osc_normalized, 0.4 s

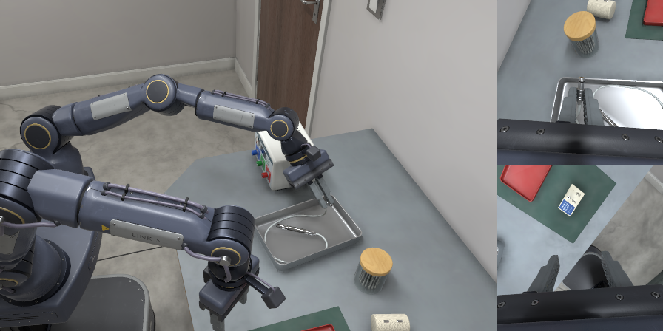R 509 -374 214, 0 0 -100, -63 -77 0, 60. L 770 -59 142, 47 -48 -74, -88 -37 -32, 9. Camera 483 -773 952, 9 72 -68, 99 -10 3

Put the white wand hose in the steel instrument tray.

[0.000, 0.000, 0.000, 0.000, 0.000, 0.000, -0.09, -0.230, -0.109, -0.357, 0.273, 0.016, -0.532, 1.00]
